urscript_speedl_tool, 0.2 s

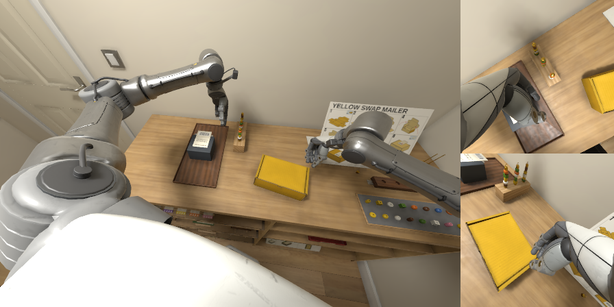R 327 506 349, -5 96 -26, -13 25 96, 11, tips 16 37 134, 25 64 135, 6 64 136, -11 65 131. L -29 452 524, 5 74 -67, -13 -66 -74, 16, tips 15 -26 134, 17 -71 135, 7 -47 80, -11 -44 71. Base. Head 26 52. Camera 666, 0 79 61, 100 0 0

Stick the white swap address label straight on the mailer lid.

speedl(in_tool([0.000, 0.000, 0.000, 0.00, 0.00, 0.00]), a=5) # right
rq_move(227) # right
set_thumb([0.000, 0.000, 0.000]) # right
set_index([0.000, 0.000, 0.000]) # right
set_middle([0.000, 0.000, 0.000]) # right
set_ring([0.000, 0.000, 0.000]) # right
speedl(in_tool([-0.116, -0.060, -0.049, -0.11, -0.13, -0.05]), a=5) # left
rq_move(217) # left
set_thumb([-0.003, 0.017, 0.006]) # left
set_index([-0.006, -0.036, 0.010]) # left
set_middle([0.000, -0.002, 0.007]) # left
set_ring([0.000, 0.000, 0.010]) # left
set_base([0.000, 0.000, 0.00])
set_head([0.00, 0.00])
